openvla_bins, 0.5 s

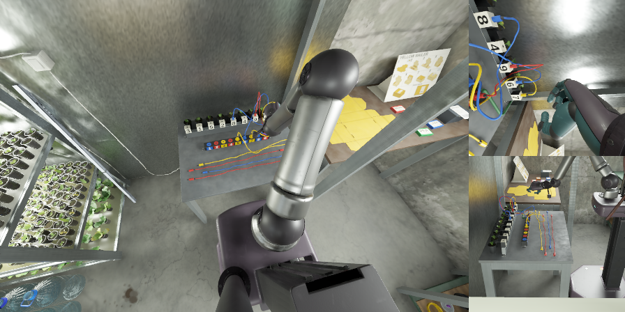R 225 -222 868, 59 -5 81, -40 -89 24, 12, tips 18 28 106, 17 66 108, 6 44 74, -10 40 66, -21 39 60. Base. Head -12 58. Camera 854, 0 -53 -85

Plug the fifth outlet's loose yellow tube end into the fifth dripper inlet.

204 148 172 85 110 124 32 128 128 128 128 128 128 128 128 128 128 128 128 128 128 128 128 128 128 128 128
